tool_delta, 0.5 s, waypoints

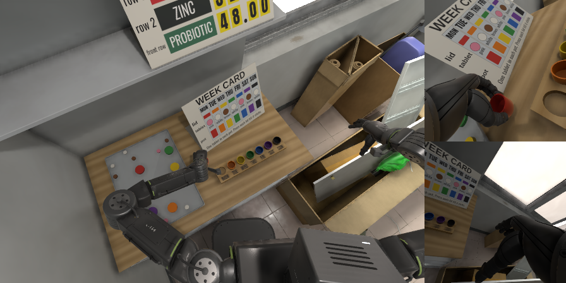R 472 637 273, 0 100 0, -6 0 100, 81, tips 13 -10 103, 18 89 104, 3 90 105, -11 90 102, -24 88 86. L -63 940 297, 0 100 1, 4 1 -100, 34, tips 14 -15 105, 20 -61 106, 6 -61 105, -8 -35 47, -18 -34 43. Base. Camera 1009, -2 92 39, 100 3 0

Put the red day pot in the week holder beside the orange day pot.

R500500500500500500500t500500500i500500500 L582543505499500521486t500484497i499506499m500508497r500500500l501501501 B500500500
